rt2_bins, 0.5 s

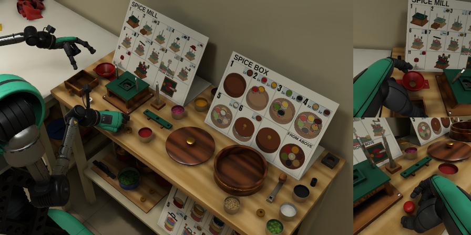R 455 -81 15, 57 33 -75, 50 -87 0, 27, tips 15 17 125, 15 76 125, 6 43 74, -10 40 66, -21 39 60. L 523 185 128, 17 -66 -74, -97 -24 -1, 96, tips 15 12 123, 24 -105 124, 6 -106 125, -10 -40 66, -22 -39 60. Base. Camera -265 -1013 1231, 52 46 -72, 66 -75 0

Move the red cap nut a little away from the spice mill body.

0 128 128 128 128 128 128 226 128 138 128 129 118 128 128 128 128 128 128 128 128 128 128 128 128 128 128 128 128 0 128 128 128 128 128 128 128 128 128 128 128 128 128 128 128 128 128 128
